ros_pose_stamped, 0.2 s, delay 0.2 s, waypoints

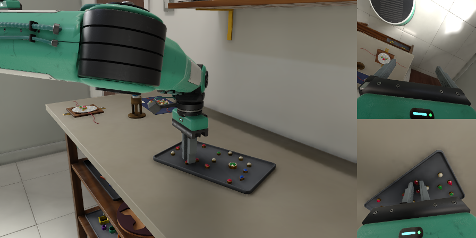R 501 -477 824, 0 0 -100, 36 93 0, 17. L 427 390 1113, 0 0 -100, 0 100 0, 110. Base. Camera -57 -948 1174, 70 64 -32, 67 -74 0
right_pose: {position: {x: 0.5008, y: -0.4770, z: 0.8241}, orientation: {x: -0.183, y: -0.983, z: 0.001, w: 0.002}}
right_gripper: {position: 0.0171}
left_pose: {position: {x: 0.4269, y: 0.3899, z: 1.1125}, orientation: {x: 0.001, y: -1.000, z: 0.001, w: 0.001}}
left_gripper: {position: 0.1100}
base: {forward: 0.0000, left: 0.0000, turn_left: 0.000}

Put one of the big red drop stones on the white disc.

right_pose: {position: {x: 0.5003, y: -0.4771, z: 0.8181}, orientation: {x: -0.181, y: -0.983, z: 0.000, w: 0.003}}
right_gripper: {position: 0.0091}
left_pose: {position: {x: 0.4263, y: 0.3899, z: 1.1121}, orientation: {x: 0.001, y: -1.000, z: 0.001, w: 0.001}}
base: {forward: -0.0002, left: 0.0003, turn_left: 0.001}
